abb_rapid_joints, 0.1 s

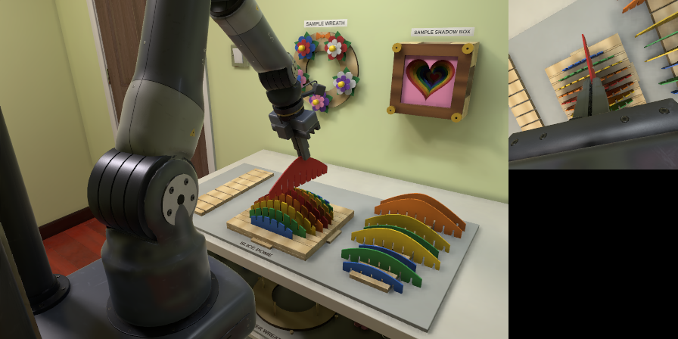R joints -11 31 97 -13 32 28, 542 67 200, 37 -5 -93, -13 -99 0, 2. Torso joints 575. Base. Camera -180 -404 518, 69 61 -38, 64 -76 -5
MoveAbsJ [-10.9,30.7,97.4,-12.8,31.6,28.3], vmax, fine, tool0;
g_MoveTo 2.2;
Set_torso [574.8];
Set_base [0.0,0.0,0.0];

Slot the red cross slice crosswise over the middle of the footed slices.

MoveAbsJ [-12.4,29.9,98.9,-8.9,30.0,20.6], vmax, fine, tool0;
g_MoveTo 0.3;
Set_base [0.0,0.2,0.0];
